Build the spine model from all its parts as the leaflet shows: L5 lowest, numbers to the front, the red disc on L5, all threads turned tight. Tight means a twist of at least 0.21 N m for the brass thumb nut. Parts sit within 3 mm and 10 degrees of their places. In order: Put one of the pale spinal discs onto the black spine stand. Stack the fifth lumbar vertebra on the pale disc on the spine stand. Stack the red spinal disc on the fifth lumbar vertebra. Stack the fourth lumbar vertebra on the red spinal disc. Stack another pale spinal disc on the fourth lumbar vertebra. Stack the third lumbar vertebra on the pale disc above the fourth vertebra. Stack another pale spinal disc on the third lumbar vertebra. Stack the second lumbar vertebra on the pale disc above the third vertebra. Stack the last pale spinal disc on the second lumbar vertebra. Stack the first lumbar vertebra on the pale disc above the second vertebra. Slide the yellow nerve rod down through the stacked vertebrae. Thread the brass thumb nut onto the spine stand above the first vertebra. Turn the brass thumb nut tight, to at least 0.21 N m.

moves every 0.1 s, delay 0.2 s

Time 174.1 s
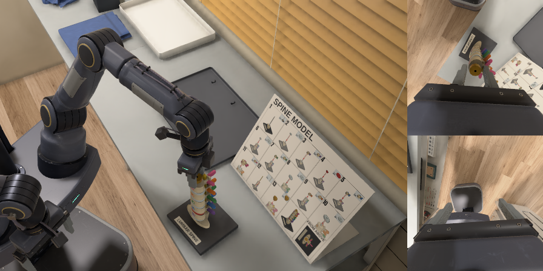C549 R407737369500600500446500416110e330661374 L491737419501600500523500597038e432669469

L499499501500443500500
L499499501499443500500
L499499500500443500500
L499500501500442500500
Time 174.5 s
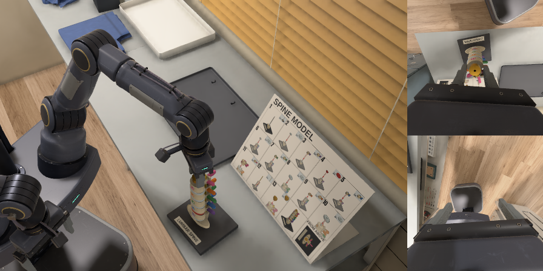C549 R407737369500600500446500416110e330661374 L491737419500600500452500588038e430669467

L499500500500442500500
L499499501500443499500
L499499501500444499500
L499499501499444500500
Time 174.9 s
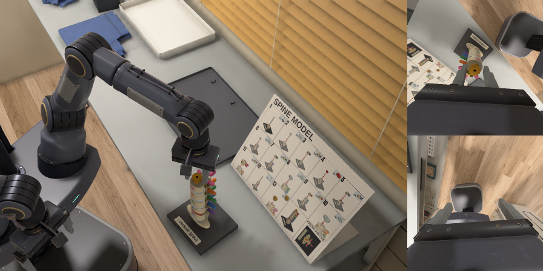C549 R407737369500600500446500416110e330661374 L491737419500600500401500512038e426668461

L500499500499446500500
L500499500500458500500
L499500501500470500500
L499500501500477500500e495502491
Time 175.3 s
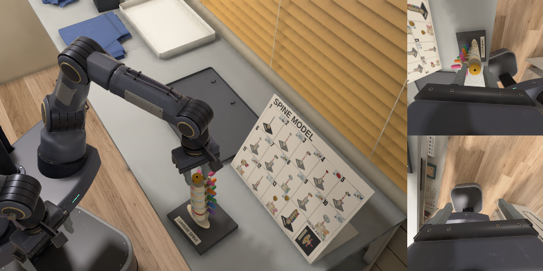C549 R407737369500600500446500416110e330661374 L492737419500600500421500438038e423669457

L499500502500478500500e490505479
L499500501500478500500e483512462
L499500500500478500500e481521448
L499499500500478500500e483532441
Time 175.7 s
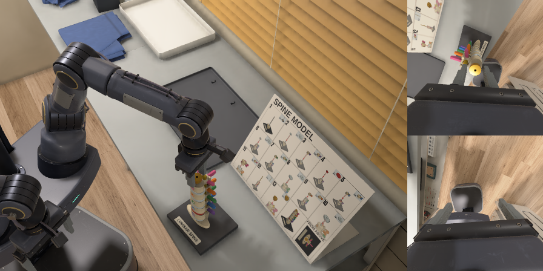C549 R407737369500600500446500416110e330661374 L491737419500600500444500417038e421670453

L500498501500480499500e489540444
L500498501500488499500e495529466
hold
hold
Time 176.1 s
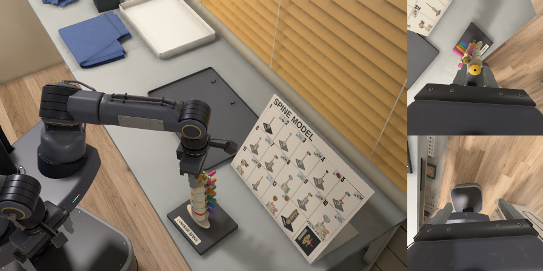C549 R407737369500600500446500416110e330661374 L491737419500600500473500404038e414682430

L500499502500500500462
hold
hold
L499500501
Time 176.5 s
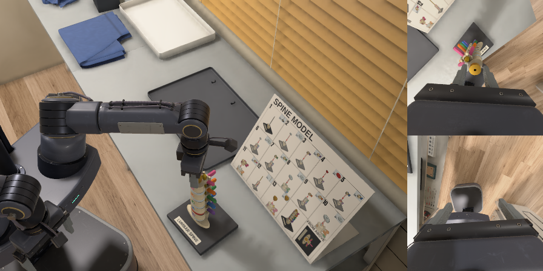C549 R407737369500600500446500416110e330661374 L491737419501600500477500403038e413684427

hold
hold
hold
hold
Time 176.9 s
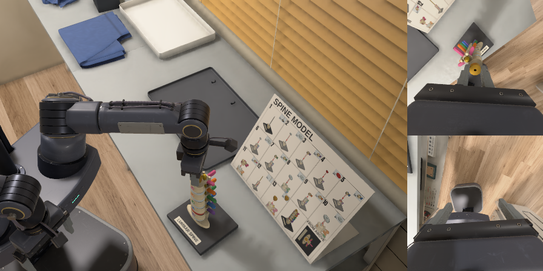C549 R407737369500600500446500416110e330661374 L491737419501600500477500403025e413684427

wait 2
L499500501500512500500
L499500501500527500500
L499500501500541500500
L499500500500550500500e502491510
L499500500500554500500
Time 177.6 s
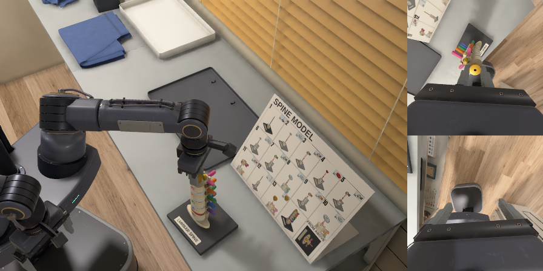C549 R407737369500600500446500416110e330661374 L491737419501600500444500417025e413682430

L499499500501557500500
L499499500501557500500
L499499500500556500500e504491513
L499499500500556500500
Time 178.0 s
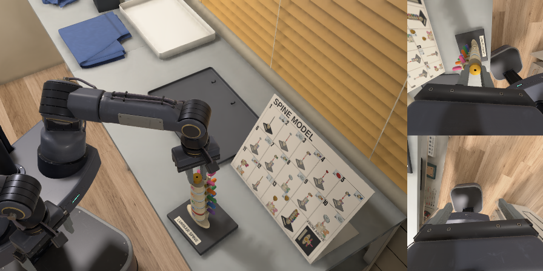C549 R407737369500600500446500416110e330661374 L492737419501600500402501482025e415677436

L498499500500556500500
L498499500500557500500
L498499500500557500500
L498499500500556501500e506495514
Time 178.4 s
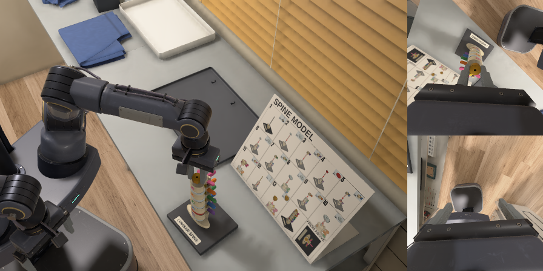C549 R407737369500600500446500416110e331661374 L492737419501600500414501551025e416674440

L498499500500555501500
L498499500501556500500
L498499501501556500500
L498499501501557501500
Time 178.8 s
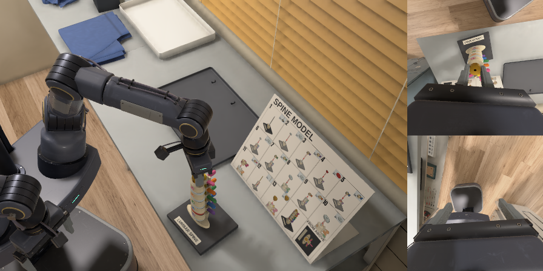C549 R407737369500600500446500416110e330661374 L492737419501600500488500599025e419671449

L497499501501555501500e507498511
L498499501501556501500
L498499501501556500500
L498499501501557500500
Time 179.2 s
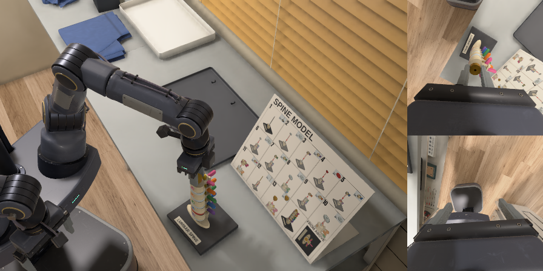C549 R407737369500600500446500416110e330661374 L492737419501600500565500576025e422669455

L498499501501557500500
L498499502501555500500e506500509
L498499502501556500500
L498499502501557500500
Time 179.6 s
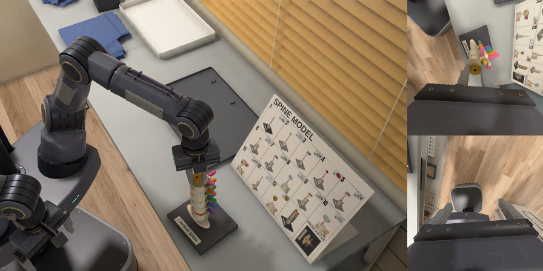C549 R407737369500600500446500416110e330661374 L492737419501600500599499514025e424669459

L498499502501556500500
L499499502501555500500
L499499501501556500500e507501507
L499499501500556500500
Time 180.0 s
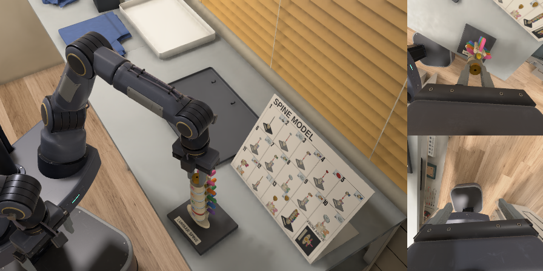C549 R407737369500600500446500416110e330661374 L491737419501600500571499430025e428669465

L499499501500557500500
L499499501501555500500
L499499501501553500500
L499499501500545500500e504503503
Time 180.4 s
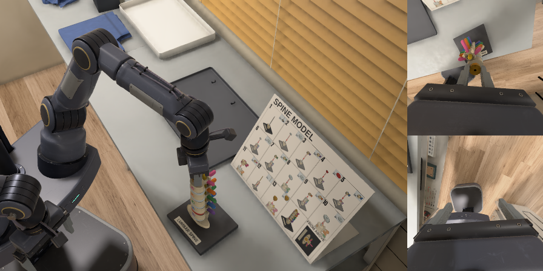C549 R407737369500600500446500416110e330660374 L491737419501600500497500400025e431669469

L499499501500536500500
L499499501501520500500
hold
L499499500500501500500
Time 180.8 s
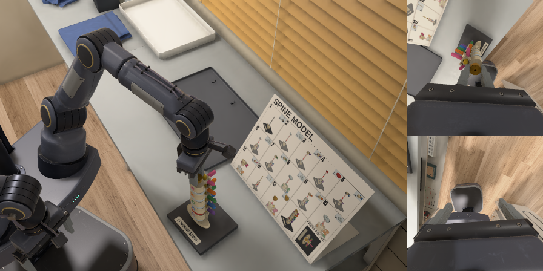C549 R407737369500600500446500416110e330661374 L491737419501600500448500414025e432670470

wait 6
L499499499
hold
hold
L499499499500500500513
hold
hold
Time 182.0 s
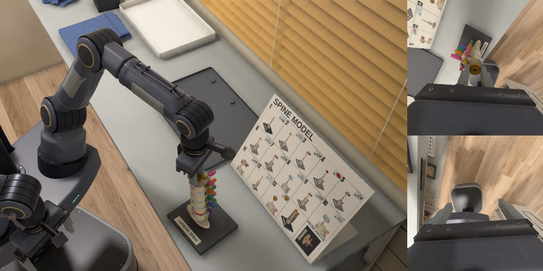C549 R407737369500600500446500416110e330661374 L491737419500600500448500415025e432670470

hold
hold
hold
L499500501500493500500
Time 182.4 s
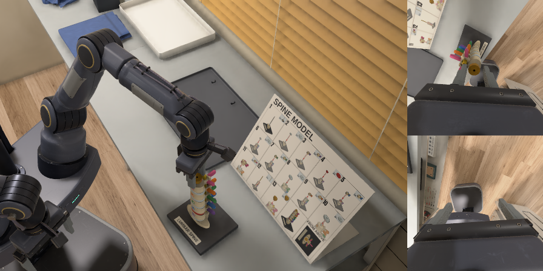C549 R407737369500600500446500416110e330661374 L491737418500600500448500415038e432670470

L499500501500481500500
L499499501500466500500
L499499501500453500500
L499499501500446500500
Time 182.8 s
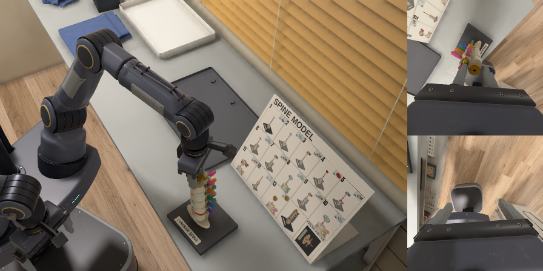C549 R407737369500600500446500416110e330661374 L491737419500600500472500404038e432670469

L499499500500444500500
L499499500500444500500e492498488
L499500501500443500500
L499500501500443500500
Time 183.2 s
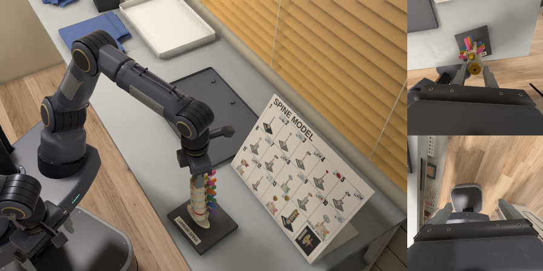C549 R407737369500600500446500416110e330661374 L491737419500600500549500413038e429669465

L499499501500443500500
L499499500500443499500
L499499501500442500500
L499499501500442500500e492501486
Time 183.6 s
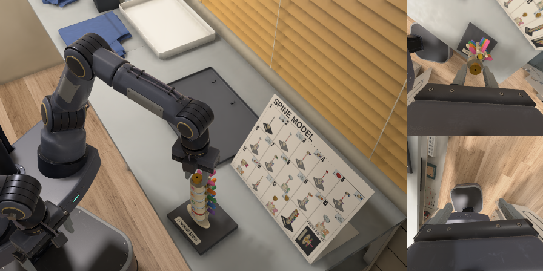C549 R407737369500600500446500416110e330661374 L491737419501600500597500478038e426668461

L500499501499442500500
L499500500499444500500
L499500501500443500500
L499499500500442500500e492504483
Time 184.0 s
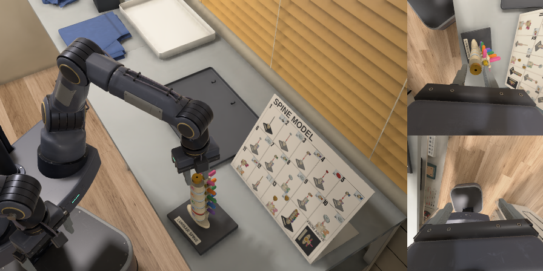C549 R407737369500600500446500416110e331661374 L491737419500600500587500548038e424669458

L499499501500443500500
L499499501500443500500
L500499501500443500500
L500500500499443500500e494506483
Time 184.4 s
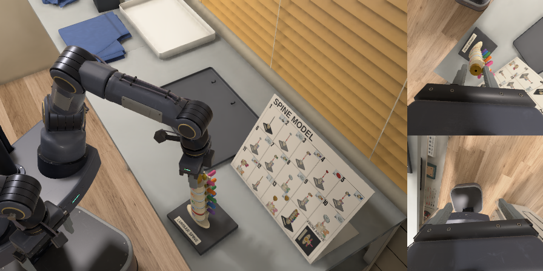C549 R407737369500600500446500416110e331661374 L491737419500600500523500597038e420670452

L499500501499444500500
L498499501500442500500
L499499501500443500500
L500499501500444500500
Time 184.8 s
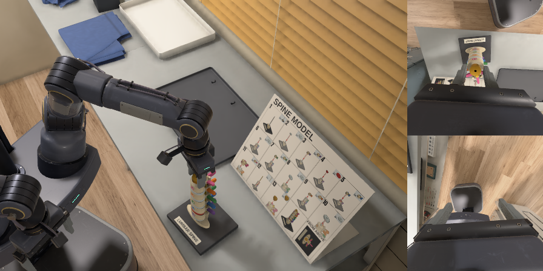C549 R407737369500600500446500416110e330661374 L491737419500600500443500582038e418672445

L499500501500443500500e495511482
L499500501500443500500
L499500500500444499500
L500499501500443499500
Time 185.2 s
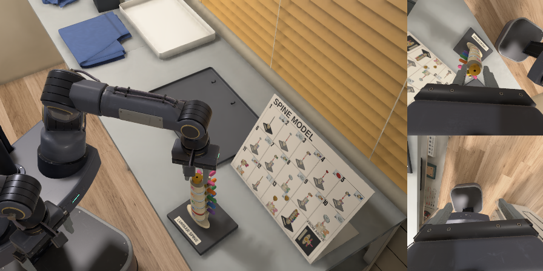C549 R407737369500600500446500416110e330661374 L491737419500600500400500503038e415676437

L499499501499442500500e498513484
L500499501499448500500
L499500501500459500500
L499500501500473500500
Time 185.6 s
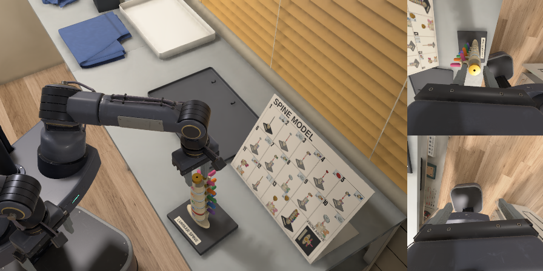C549 R407737369500600500446500416110e330661374 L491737419500600500423500436038e414680432

L499500501500487500500
hold
hold
L500499501500500500462
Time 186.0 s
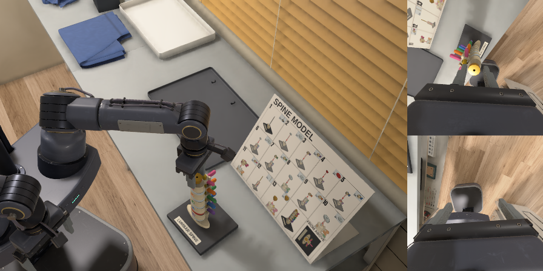C549 R407737369500600500446500416110e330661374 L491737418500600500448500415038e413682429

hold
hold
hold
hold
hold
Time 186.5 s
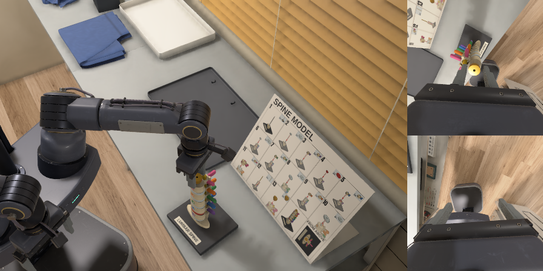C549 R407737369500600500446500416110e330661374 L492737419500600501448501414026e414682429

hold
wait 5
L498499500499513500500
L498499500500527500500
L498499500500542500500
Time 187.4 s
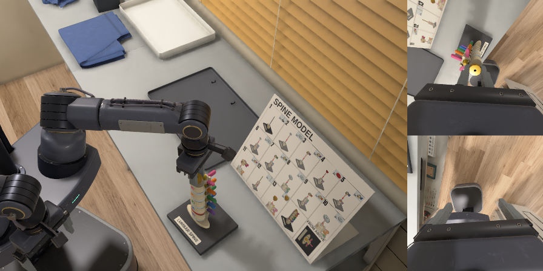C549 R407737369500600500446500416110e330661374 L492737419500600500447501415025e414682429

L498499500500551500500e502491511
L498499500500556500500
L498499500500557500500
L498499500500558500500
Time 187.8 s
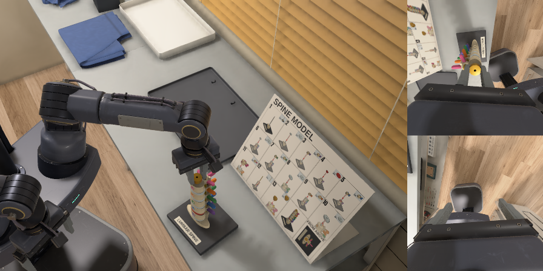C549 R407737369500600500446500416110e330661374 L492737419501600500404501472025e414678435

L498499500500558500500e505492513
L498499500500557500500
L498499500501557500500
L499499500501557500500
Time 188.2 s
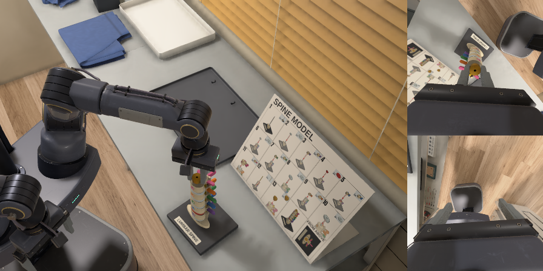C549 R407737369500600500446500416110e330661374 L492737419501600500414501552025e416674441

L499499500500557500500
L499499500500556501500
L499499500500557501500e507496512
L499499500500556500500
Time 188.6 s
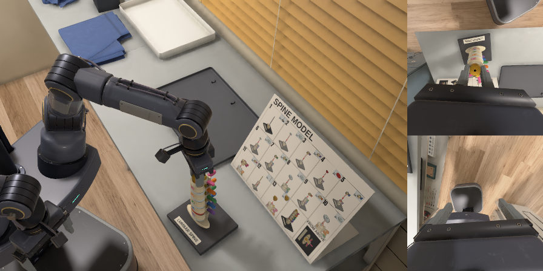C549 R407737369500600500446500416110e330661374 L492737419501600500481500598025e419671449

L499499500500556500500
L499499500501556500500
L499499500501555500500
L499499500500556500500
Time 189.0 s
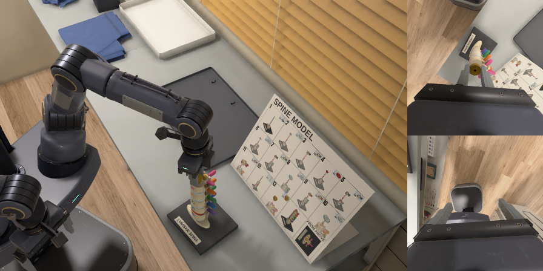C549 R407737369500600500446500416110e331660374 L492737419500600500558500581025e422669454

L499499500500557500500e506500510
L499499499500556500500
L498499499500557500500
L498499499500556500500
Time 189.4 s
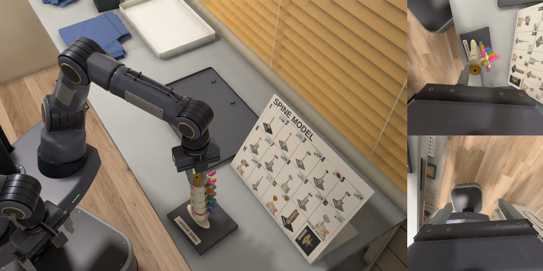C549 R407737369500600500446500416110e330661374 L492737419500600500599500512025e425669459

L498499499500555500500
L498499499500556500500
L498499500500557500500e506501507
L498499500500556500500
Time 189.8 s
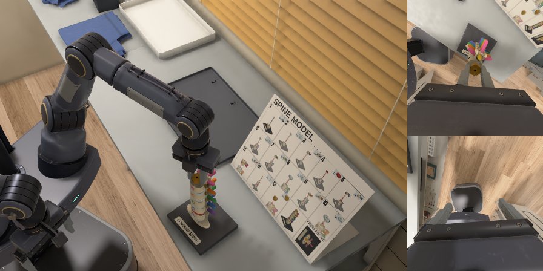C549 R407737369500600500446500416110e330661374 L492737419501600500577500436025e428669464

L498499500500557500500
L498499500500557500500
L498499500500554500500
L498499500500546500500
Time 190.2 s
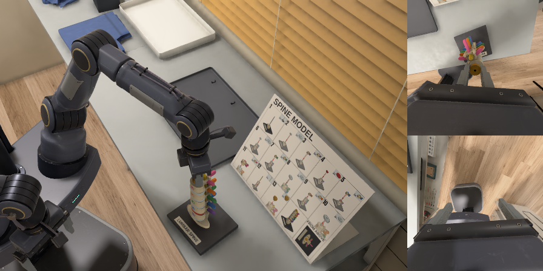C549 R407737369500600500446500416110e330661374 L492737419501600500505500400025e431669468

L498499500501535500500
L498499500500519500500
L498499500500507500500
hold
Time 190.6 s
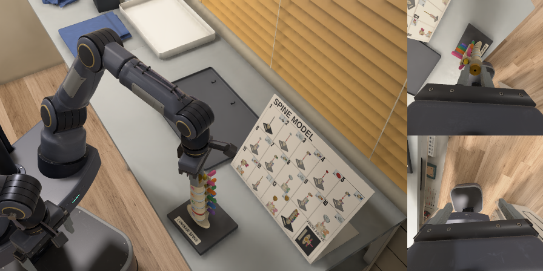C549 R407737369500600500446500416110e330661374 L492738419501600500455500411025e433670471

hold
L498499500500500500513
hold
hold
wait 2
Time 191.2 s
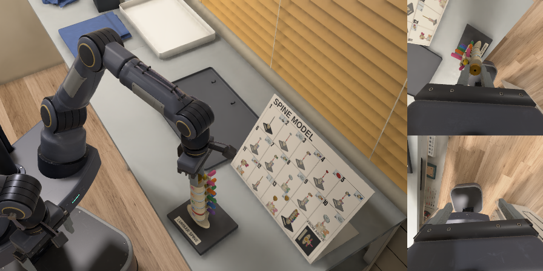C549 R407737369500600500446500416110e330661374 L492738419501600500454500411026e433670471

hold
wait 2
L499500501500493500500
L499500500500482500500
L499499500500469500500e495499491
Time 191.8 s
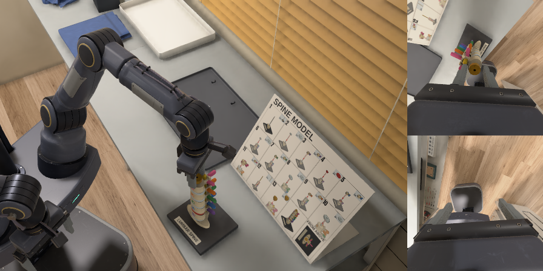C549 R407737369500600500446500416110e330661374 L491737419501600500454500411038e433670471

L499499501500457500500
L499499501500449500500
L499499501500446500500
L500499500500447500500
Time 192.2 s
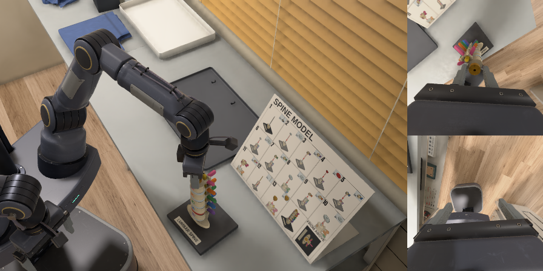C549 R407737369500600500446500416110e330661374 L491738419500600500504500400038e430669467

L499499501500446500500
L499500501500447500500e493499489
L499500501500446500500
L499499500500446500500
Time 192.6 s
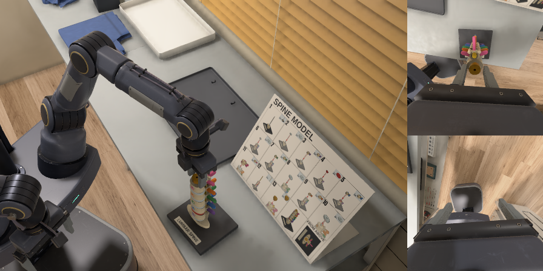C549 R407737369500600500446500416110e330661374 L491737419500600500566500425038e429669465

L499499501500446500500
L499499501500447500500e492501487
L499500501500447500500
L499499500500447499500
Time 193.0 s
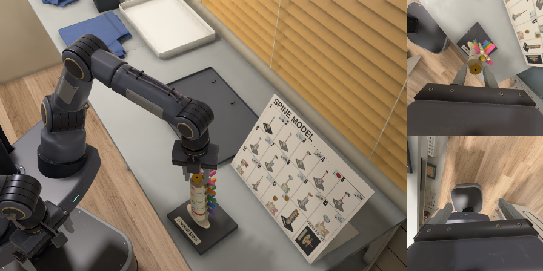C549 R407737369500600500446500416110e331661374 L491737419500600500600500494038e426669461

L499499501500446499500
L499499501499447500500
L500500501499447500500e494504486
L500500500500447500500
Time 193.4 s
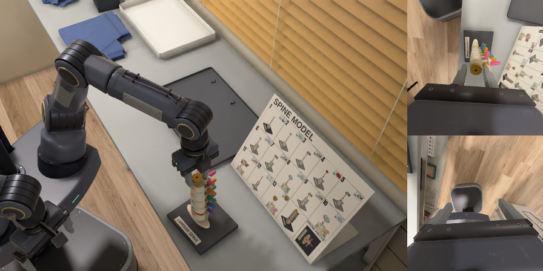C549 R407737369500600500446500416110e330661374 L491737419501600500576499566038e422669455

L499499500500447500500
L499499501499446500500
L499499501499447500500e494505485
L499500501500448500500
